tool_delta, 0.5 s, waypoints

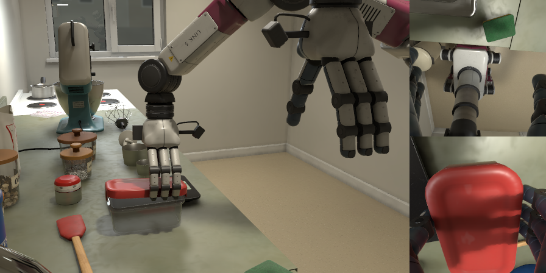R -96 327 818, -1 99 -13, 29 -12 -95, 92, tips 0 -57 145, 23 53 147, 0 53 147, -23 53 147. L 155 121 504, 0 100 0, -33 0 94, 126, tips 0 76 145, 23 -74 147, 0 -74 147, -23 -74 147. Camera 415, 0 26 97, 100 0 0

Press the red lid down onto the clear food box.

R499500511500500500485t500525500i500486500m500486500r500486500 L500500500
